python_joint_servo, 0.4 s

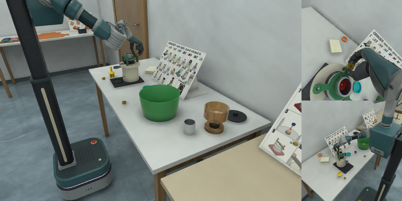R joints 48 18 -73 94 16 -81 70, 543 53 937, -1 -1 -100, 100 0 -1, 18, tips 15 31 124, 24 64 125, 6 63 125, -10 42 57, -22 42 51. Torso joints 844. Base. Camera 29 -1288 1333, 36 80 -48, 90 -43 -4
arm.servo_j([0.837, 0.313, -1.281, 1.640, 0.283, -1.413, 1.228])
arm.gripper.move(0.018)
arm.move_thumb(0.015, 0.031, 0.124)
arm.move_index(0.024, 0.064, 0.125)
arm.move_middle(0.006, 0.063, 0.125)
arm.move_ring(-0.010, 0.042, 0.057)
arm.move_little(-0.022, 0.042, 0.051)
torso.move(0.844)
base.move(0.000, 0.000, 0.000)

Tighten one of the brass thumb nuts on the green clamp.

arm.servo_j([0.794, 0.084, -1.185, 1.434, 0.113, -1.820, 1.673])
arm.gripper.move(0.003)
arm.move_thumb(0.017, 0.049, 0.118)
arm.move_index(0.023, 0.056, 0.122)
arm.move_middle(0.006, 0.055, 0.121)
arm.move_ring(-0.010, 0.042, 0.056)
arm.move_little(-0.021, 0.041, 0.052)
